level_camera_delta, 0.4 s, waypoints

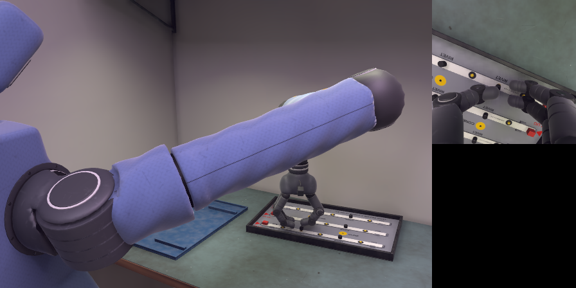R 235 604 1242, 0 100 -1, -99 0 14, 15, tips 0 -20 158, 15 18 160, -15 18 160. Base. Camera 635, -1 26 97, 100 3 0

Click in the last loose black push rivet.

R499514499500500500499t500500500i500500500m500500500
